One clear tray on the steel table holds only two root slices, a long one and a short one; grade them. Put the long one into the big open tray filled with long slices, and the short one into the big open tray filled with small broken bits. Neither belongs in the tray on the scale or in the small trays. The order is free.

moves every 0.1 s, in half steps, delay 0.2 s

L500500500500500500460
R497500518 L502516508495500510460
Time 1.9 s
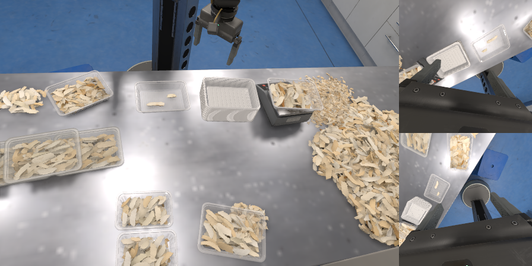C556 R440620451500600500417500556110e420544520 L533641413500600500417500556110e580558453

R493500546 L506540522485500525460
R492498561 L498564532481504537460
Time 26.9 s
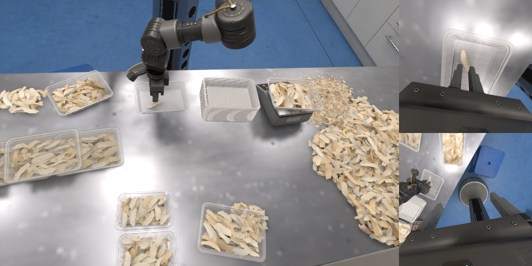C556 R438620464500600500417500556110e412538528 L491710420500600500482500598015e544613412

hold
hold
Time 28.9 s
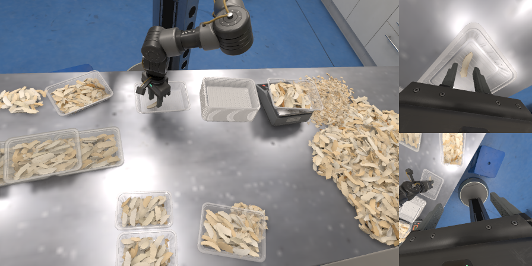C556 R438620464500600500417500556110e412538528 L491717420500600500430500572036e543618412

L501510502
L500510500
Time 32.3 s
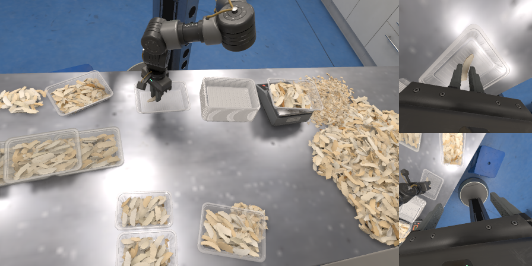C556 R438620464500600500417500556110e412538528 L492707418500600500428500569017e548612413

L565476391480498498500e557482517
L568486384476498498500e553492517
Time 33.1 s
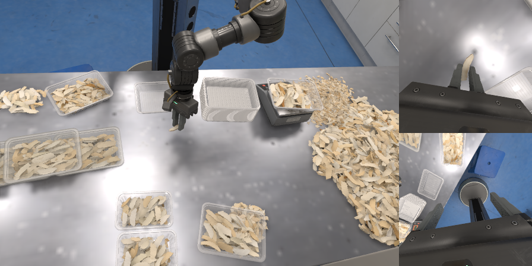C556 R438620464500600500417500556110e412538528 L517700377503595470426522563017e567610419

L571496382466496497500
L570494380466496497500
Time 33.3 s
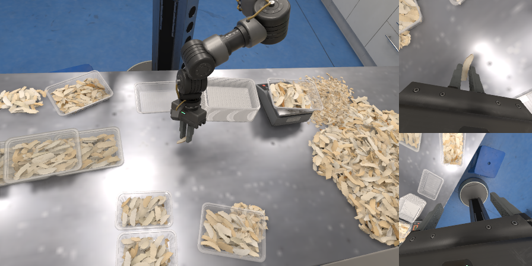C556 R438620464500600500417500556110e412538528 L524699365505591460425530559017e570612420

L568494381465496496500
L567494382466496497500
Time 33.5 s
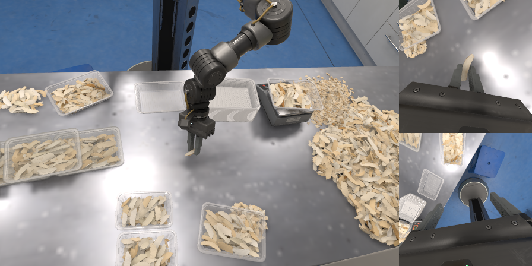C556 R438620464500600500417500556110e412538528 L532699353506586450424537554017e572613421

L567494382467496496500
L569496383468496498500
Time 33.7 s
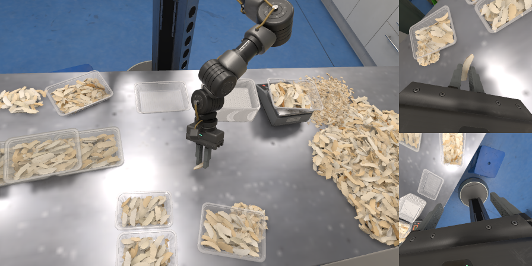C556 R438620464500600500417500556110e412538528 L539698341508580441424544548017e573616421

L568502384471496499500
L563514392474498499500
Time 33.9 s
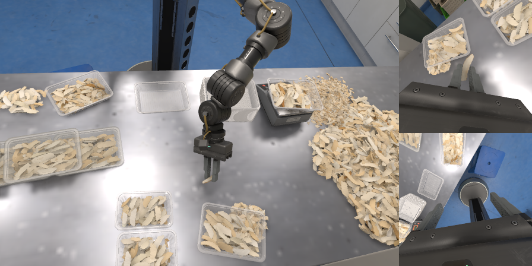C556 R438620464500600500417500556110e412538528 L546698329510573433424549542017e571619421

L552528408477498497500
L541542428482498497500
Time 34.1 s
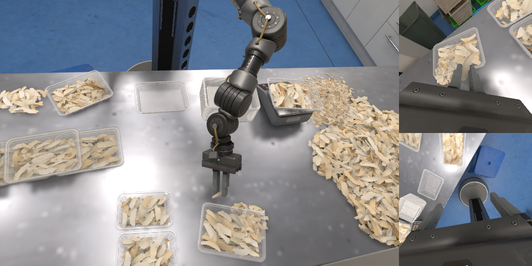C556 R438620464500600500417500556110e412538528 L553699318511567427423553537017e567623419

L522548456
L510546478494500501500
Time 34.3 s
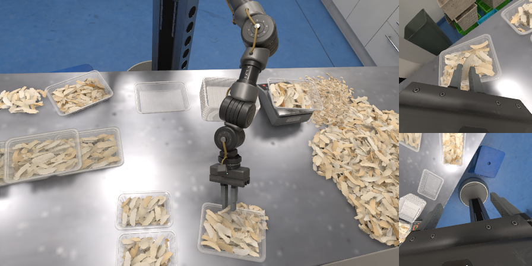C556 R438620464500600500417500556110e412538528 L558702309512562422424556532017e561631417

L500528493
L500512500
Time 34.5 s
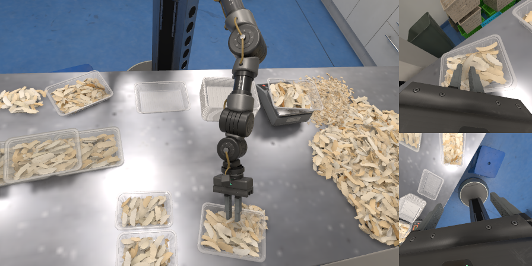C556 R438620464500600500417500556110e412538528 L561706305513560421424557531017e555637416

hold
hold
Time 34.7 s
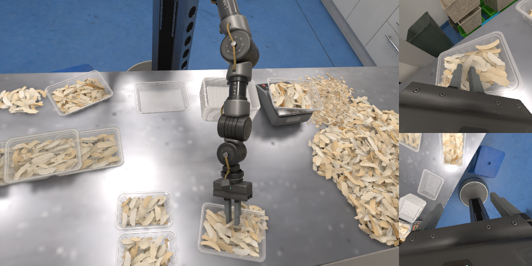C556 R438620464500600500417500556110e412538528 L561709305512559420423557530017e554639416

hold
hold
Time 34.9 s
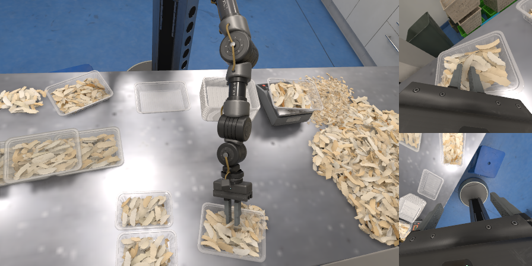C556 R438620464500600500417500556110e412538528 L561709305512559420423557530017e554639417

hold
L497500499
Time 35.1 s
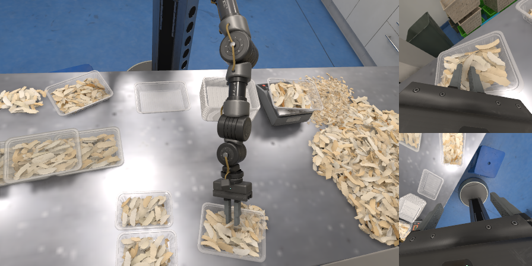C556 R438620464500600500417500556110e412538528 L561709305512559420423557530017e554639417

hold
hold
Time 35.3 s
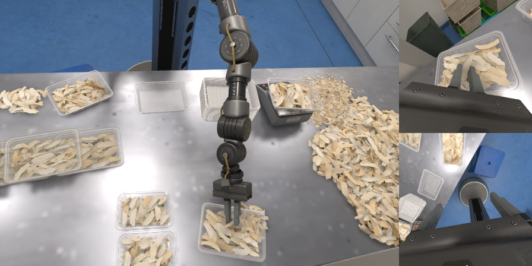C556 R438620464500600500417500556110e412538528 L561709305512559420423557530017e554640416

hold
L501498502
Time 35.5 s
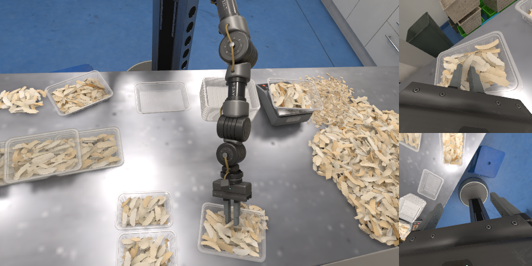C556 R438620464500600500417500556110e412538528 L560709305512559420423557530017e553640416

hold
hold
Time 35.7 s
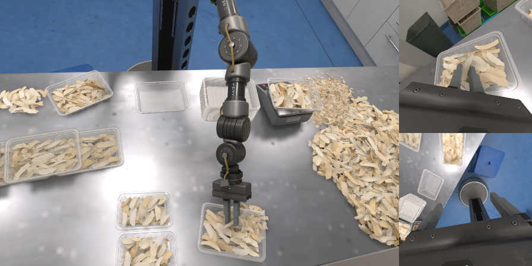C556 R438620464500600500417500556110e412538528 L560709305512559420423557530017e553640416

L498500501500500500513
hold
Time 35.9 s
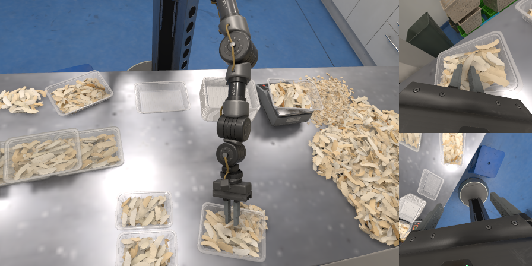C556 R438620464500600500417500556110e412538528 L561709305512559420423557530017e554639416

hold
hold
